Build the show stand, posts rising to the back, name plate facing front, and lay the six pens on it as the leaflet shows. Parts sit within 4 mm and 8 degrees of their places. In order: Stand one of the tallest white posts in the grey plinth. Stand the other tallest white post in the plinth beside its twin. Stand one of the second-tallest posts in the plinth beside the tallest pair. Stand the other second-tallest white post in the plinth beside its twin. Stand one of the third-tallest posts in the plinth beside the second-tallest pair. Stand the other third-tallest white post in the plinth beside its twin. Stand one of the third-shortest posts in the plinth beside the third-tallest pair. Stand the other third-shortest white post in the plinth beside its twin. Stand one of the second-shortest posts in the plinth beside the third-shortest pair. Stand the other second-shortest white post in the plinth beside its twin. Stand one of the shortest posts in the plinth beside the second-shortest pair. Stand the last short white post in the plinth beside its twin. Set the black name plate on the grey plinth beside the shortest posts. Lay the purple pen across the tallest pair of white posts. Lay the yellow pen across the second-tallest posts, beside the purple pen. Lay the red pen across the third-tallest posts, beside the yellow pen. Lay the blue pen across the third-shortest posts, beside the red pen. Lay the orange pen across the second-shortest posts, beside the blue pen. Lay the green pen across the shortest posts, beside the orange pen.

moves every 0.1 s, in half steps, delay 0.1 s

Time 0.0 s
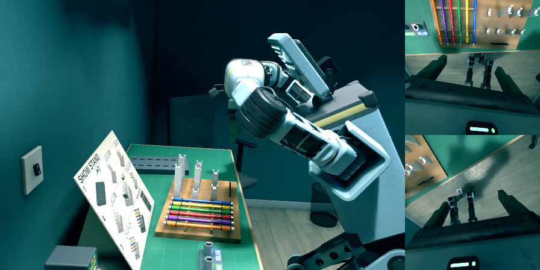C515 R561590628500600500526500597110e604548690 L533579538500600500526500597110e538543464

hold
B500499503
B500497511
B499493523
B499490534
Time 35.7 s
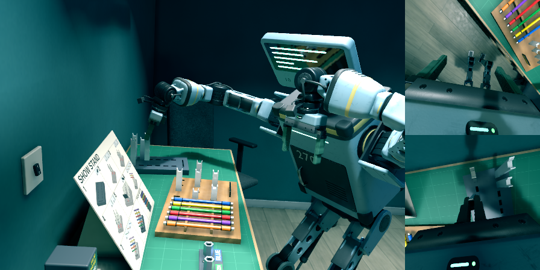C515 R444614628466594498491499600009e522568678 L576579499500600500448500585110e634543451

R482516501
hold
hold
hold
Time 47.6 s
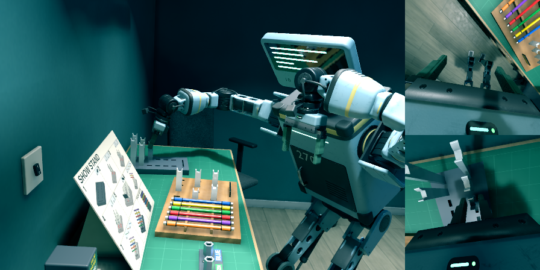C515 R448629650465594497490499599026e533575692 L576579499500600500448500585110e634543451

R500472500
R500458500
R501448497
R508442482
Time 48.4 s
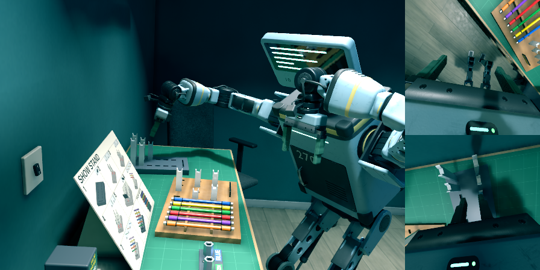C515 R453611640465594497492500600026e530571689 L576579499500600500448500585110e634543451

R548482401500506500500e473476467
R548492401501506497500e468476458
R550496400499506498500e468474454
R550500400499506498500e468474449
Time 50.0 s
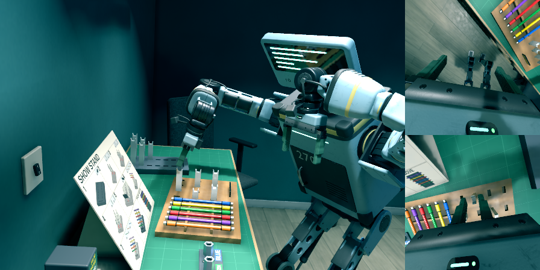C515 R486619572465594502506500600026e510560647 L576579499500600500448500585110e634543451

hold
R498520501502500499500
R497540502e497510495
R497544502
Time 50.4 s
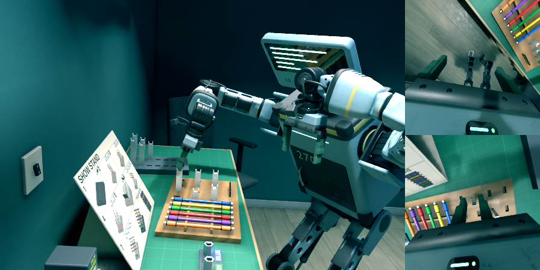C515 R486625572466594503506499600026e509561647 L576580499500600500448500585110e634543451

R498534501
R501524502
R500512500
R500504500
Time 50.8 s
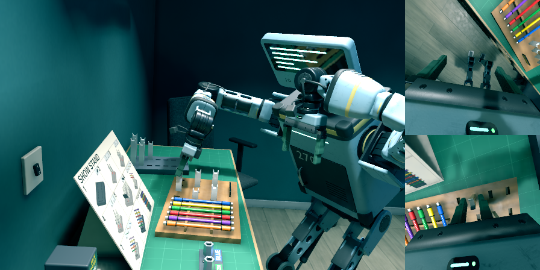C515 R486629572466594503506499600026e509564646 L576579499500600500448500585110e634543451

hold
R500500500500500500474
hold
hold
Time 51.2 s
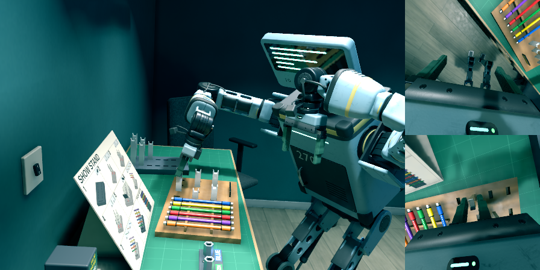C515 R486629572466594503506499600009e509564646 L576579499500600500448500585110e634543451

hold
hold
hold
R500486500
R500472500
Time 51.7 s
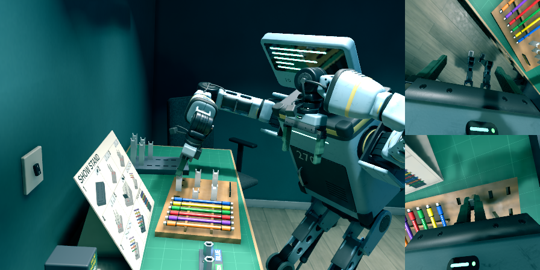C515 R486628572466594503506499600009e509563646 L576579499500600500448500585110e634543451

R500458500
R499452503
R491450517
R478452534500498500500
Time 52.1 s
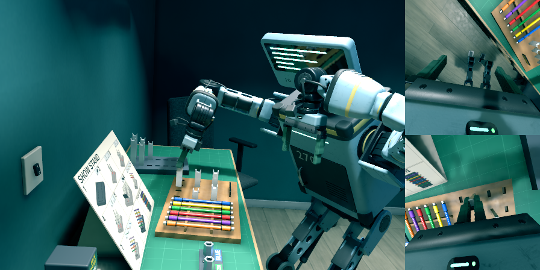C515 R485618574466594503506499600009e510560649 L576579498500600500448500585110e634543451

R464462556500496500500e517490555
R453472574500494500500
R447484583502494499500
R446490585503494501500
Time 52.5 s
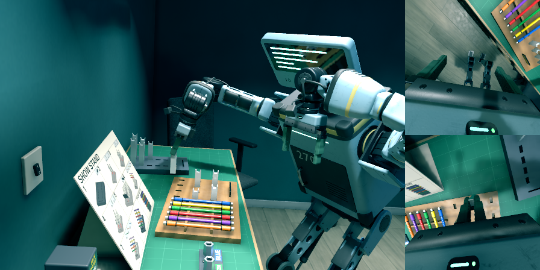C515 R475612590466594501501499600009e514560662 L576579499500600500448500585110e634543451

R446496585501492502500
R446500585500492500500
R446506585500492500500e526516552
R445510584500492500500e526516547
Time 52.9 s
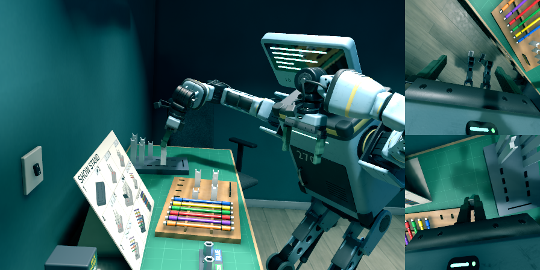C515 R465612606466594499496499600009e520564674 L576579499500600500448500585110e634543451

R447514583501494502500e526518543
R448520582501494502500
R453526574500494500500
R461528560500496500500
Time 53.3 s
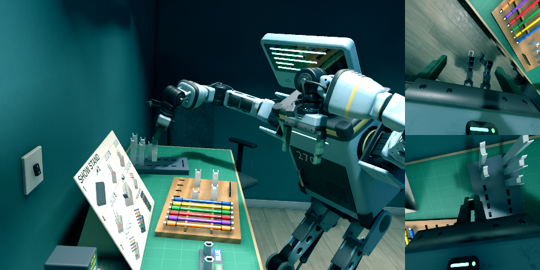C515 R454616624466594497491499600009e524569682 L576579499500600500448500585110e634543451

R473530541
R485528523
R494518510
hold
